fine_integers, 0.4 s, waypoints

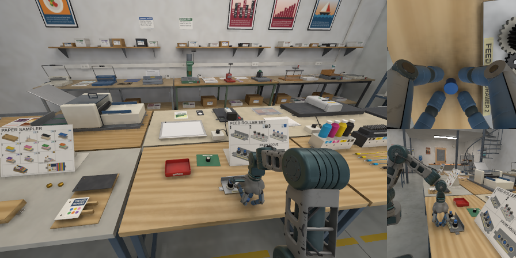R 419 -264 17, 0 0 -100, 49 -87 0, 36, tips 0 -28 156, 27 0 156, 0 27 156, -27 0 156. Base. Camera 27 138 702, 84 -24 -49, -27 -96 0
41856,-26421,1677,30374,8008,5,3627,0,-2831,15639,2711,0,15642,0,2695,15643,-2673,0,15641,0,0,0

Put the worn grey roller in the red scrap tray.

42450,-26495,6057,30152,7807,699,4677,0,-3198,15709,3167,0,15703,0,3189,15705,-3233,0,15703,-2,0,0
